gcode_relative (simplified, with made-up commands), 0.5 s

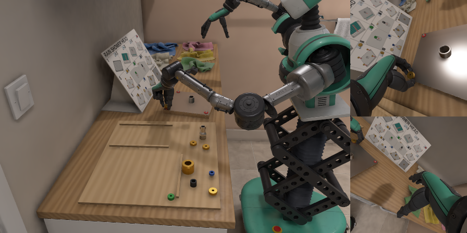R 400 -328 239, 0 0 -100, 100 0 0, 96, tips 15 -12 123, 21 106 124, 4 106 125, -13 107 122, -28 104 102. L 608 46 37, 0 0 -100, -52 86 0, 22, tips 17 -30 124, 24 -67 125, 6 -66 125, -9 -40 63, -21 -39 56. Base. Camera 447 1185 625, 10 -87 -49, -100 -9 -3

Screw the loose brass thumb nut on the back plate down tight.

T2 G91 G1 X-0.4 Y-0.7 Z-0.6 A0.0 B0.1 C58.6 S21.8
T2 M100 (thumb) -1.1 -0.5 0.0
T2 M100 (index) -0.3 0.5 -0.2
T2 M100 (ring) -0.5 0.0 1.8
T2 M100 (little) -0.1 0.0 1.5
